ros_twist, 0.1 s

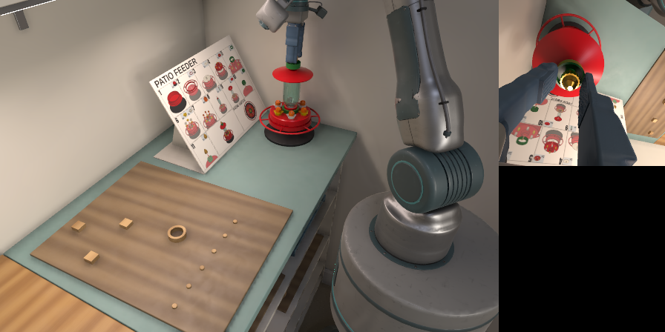R 476 -354 270, -2 11 -99, -13 99 11, 34. Base. Camera 64 645 694, 39 -69 -61, -88 -48 -1

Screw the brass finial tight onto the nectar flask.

twist: {linear: {x: -0.031, y: -0.017, z: 0.004}, angular: {x: 0.04, y: 0.02, z: 2.08}}
gripper: {position: 0.034}
cmd_vel: {linear: {x: 0.000, y: 0.000}, angular: {z: 0.00}}
